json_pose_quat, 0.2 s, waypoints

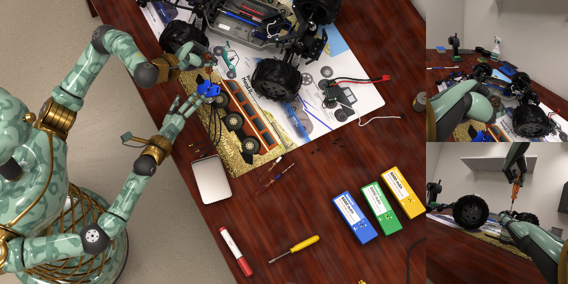R 332 319 774, -21 69 -69, 58 65 48, 25, tips 46 87 63, 22 120 81, 3 129 83. L 415 400 961, 80 21 -56, 35 -92 16, 0, tips 13 -35 103, 15 -41 103, 6 -39 51. Camera 682 -334 2443, -13 34 -93, 95 31 -2
{"right": {"position": [0.332, 0.319, 0.774], "rotation": [0.215, -0.250, -0.884, -0.332], "gripper": 0.025, "thumb": [0.046, 0.087, 0.063], "index": [0.022, 0.120, 0.081], "middle": [0.003, 0.129, 0.083]}, "left": {"position": [0.415, 0.400, 0.961], "rotation": [0.015, -0.861, -0.194, -0.471], "gripper": 0.000, "thumb": [0.013, -0.035, 0.103], "index": [0.015, -0.041, 0.103], "middle": [0.006, -0.039, 0.051]}}

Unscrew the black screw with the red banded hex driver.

{"right": {"position": [0.332, 0.320, 0.774], "rotation": [0.216, -0.250, -0.884, -0.331], "gripper": 0.024, "index": [0.022, 0.121, 0.080], "middle": [0.003, 0.128, 0.085]}, "left": {"position": [0.415, 0.403, 0.957], "rotation": [0.056, -0.840, -0.264, -0.471], "thumb": [0.017, -0.065, 0.085], "index": [0.019, -0.018, 0.088], "middle": [0.005, -0.038, 0.053]}}
